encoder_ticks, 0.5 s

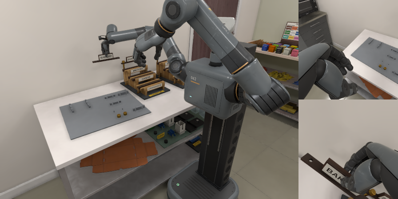R joints 41 137 -68 83 93 -60 70, 251 -840 319, 5 -7 -100, -10 -99 6, 6, tips 17 35 123, 25 58 124, 6 57 124, -13 56 121. L joints 100 56 -37 92 120 -89 47, 468 -5 522, -40 -34 -85, -76 64 10, 29, tips 17 -24 123, 26 -70 125, 6 -70 124, -15 -70 121. Torso joints 578. Base. Camera 893 543 728, -53 -70 -48, -79 62 -3
2516,3607,1272,2997,3107,1362,2843,6,17,35,123,25,58,124,6,57,124,-13,56,121,3188,2681,1625,3090,3408,1031,2583,29,17,-24,123,26,-70,125,6,-70,124,-15,-70,121,578,0,0,2048

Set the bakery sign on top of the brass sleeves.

2517,3610,1274,3000,3107,1360,2845,0,20,61,112,24,43,118,6,51,121,-13,52,119,3186,2682,1626,3090,3408,1032,2581,29,17,-24,123,25,-69,125,6,-70,124,-14,-71,121,578,-142,14,1917
